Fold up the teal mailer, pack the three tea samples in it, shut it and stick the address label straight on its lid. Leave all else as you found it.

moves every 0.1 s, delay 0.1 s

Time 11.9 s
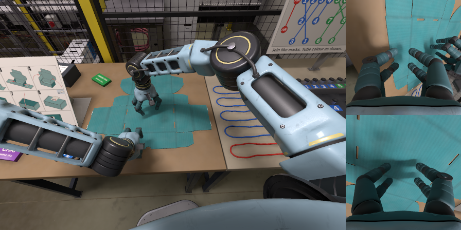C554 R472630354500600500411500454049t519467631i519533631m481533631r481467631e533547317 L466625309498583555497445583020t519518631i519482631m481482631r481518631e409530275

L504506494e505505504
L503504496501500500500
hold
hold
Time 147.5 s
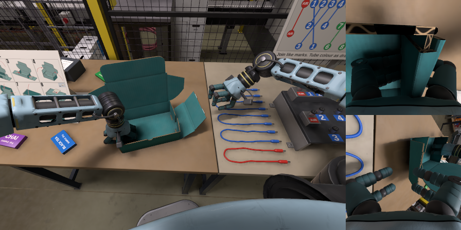C554 R539614345434573483430431481034t519474612i519524610m481524610r481476610e612556291 L446642320489599498405489471003t519511606i519492603m481491602r481510604e403549276

R484526496499500499500
R479531495t500500499e491505512
R479529495i500501500m500501500e491506511
R479521495
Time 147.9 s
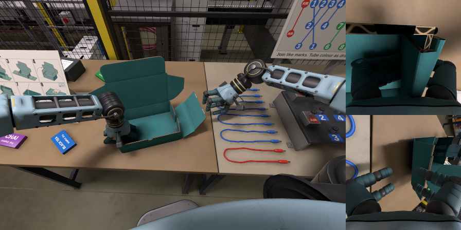C554 R533622344434573482429432482036t519474611i519526611m481526611r481474611e610558293 L446642320489599498405489471003t519511606i519492603m481491602r481510604e403549276

R478514494
R468501492501501498500
R458490489502501496500
R451482488502500493500
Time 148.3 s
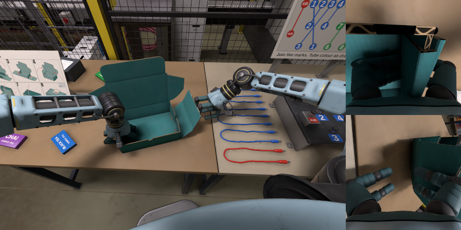C554 R525627342435574482428433482036t519474611i519526611m481526611r481474611e607560297 L446642320489599498405489471003t519511606i519492603m481491602r481510604e403549276

R449481488503500491500
R448486487503500489500
R450493487503500489500
R458502489503500488500e467495527
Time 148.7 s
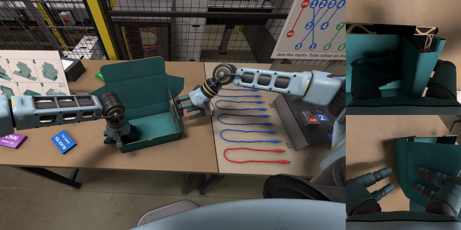C554 R507621337444581485421442480036t519474611i519526610m481526611r481474611e601558304 L446642320489599498405489471003t519511606i519492603m481491602r481510604e403549276

R470509493504500488500e469495523
R485515496504500487500e476495517
R496517499503500488500
R503516501502500489500i500502502
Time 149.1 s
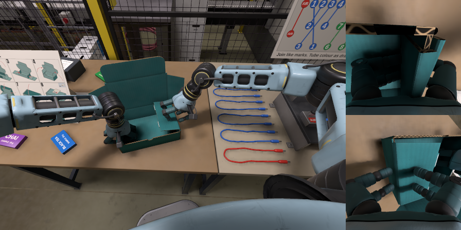C554 R498624335456589488414455477035t519474611i519525610m481526610r481474611e591556312 L446642320489599498405489471003t519511606i519492603m481491602r481510604e404549276

R504513502502500491500m500501501
R503509501502501494500m500501501
hold
Rm500501501
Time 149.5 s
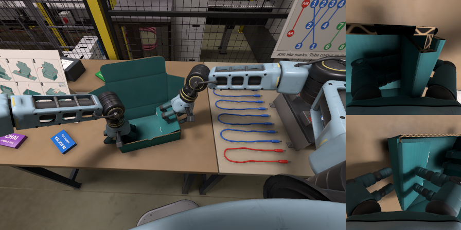C554 R500627335464593491410463477037t519474611i519527611m481526611r481474611e588556314 L446642320489599498405489471003t519511606i519492603m481491602r481510604e404549276

R500502500i500500499
Ri500499499
R500503500499500498500
R500510499500499493500
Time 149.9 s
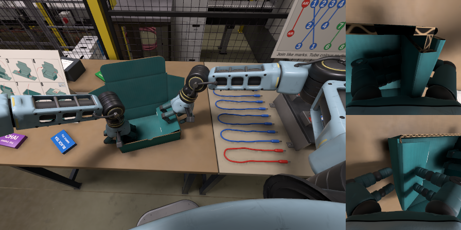C554 R500628335465593492410464477036t519474611i519526611m481526611r481474611e587556314 L446642320489599498405489471003t519511606i519492603m481491602r481510604e404549276

R499517499502499487500
R498522498504499482500
R497523499505500480500
R497521499505500479500
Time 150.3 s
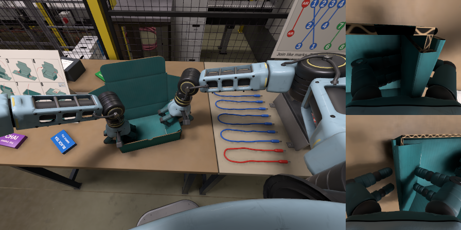C554 R500633335480598494406479475036t519474611i519526610m481527611r481474611e582556316 L446642320489599498405489471003t519511606i519492603m481491602r481510604e404549276

R498517500505500481500t500503498r500503498
R499512500504500487500t500502499i500497499m500497499r500503499
R500507500t500504498i500493497m500493497r500507497
R501504500t500505498i500490495m500489495r500509496
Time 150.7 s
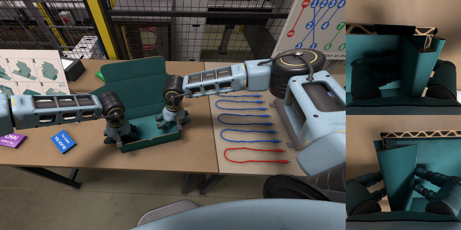C554 R500639335499600499403499475033t519476610i519525610m481526611r481476610e570556320 L447642320489599498405489471003t519511606i519492603m481491602r481510604e404549276

R502502500500500499500i500492496m500492496r500507497
R503501501t500504498i500493496m500492496r500507497
R503500501i500495498
R504500501t500506497i500490495m500490494r500509495
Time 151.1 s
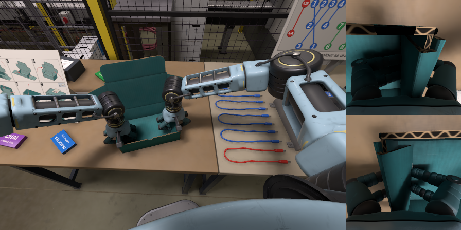C554 R500639335501600499403500475022t519480607i519519607m481520608r481482607e569556320 L446642320489599498405489471003t519511606i519492603m481491602r481510604e404549276

R504500501i500490496r500508496
R505500501
R505500501m500493495r500505498
R505501501t500502499r500504499
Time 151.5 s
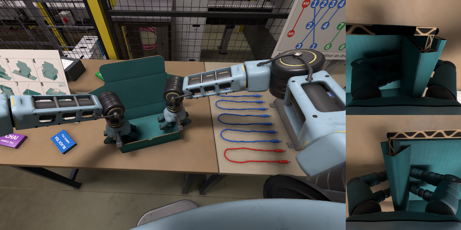C554 R501640335501600499403501475015t519484607i519516607m481517607r481486605e570556320 L447642320489599498405489471003t519511606i519492603m481491602r481510604e404549276

R505502501
R504505501i500492495r500502500
R504508501500500499500
R503510501501500497500i500493495r500503498
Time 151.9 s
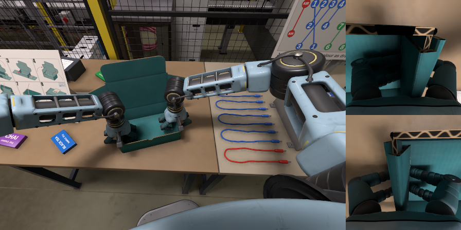C554 R502641335501600499403501475014t519485606i519516607m481517607r481487605e571556320 L447642320489599498405489471003t519511606i519492603m481491602r481510604e404549276

R503510501501500495500t500501499 L499509498
R503512501501499494500i500495497
R503514501501499494500t500504498i500492497m500493497r500506499
R503514501501500495500t500504498
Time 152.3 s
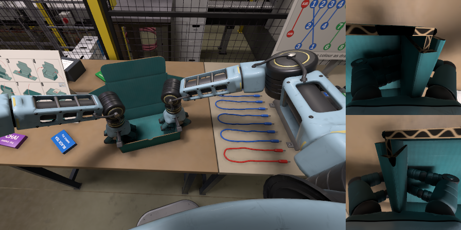C554 R502642336507600502404507475010t519486606i519512605m481513604r481488604e567557321 L446642320489599498405489471003t519511606i519492603m481491602r481510604e404549277

R502515500500500496500t500504498i500494498m500495499
Rt500503499
hold
R500501501500500500500 L500501501
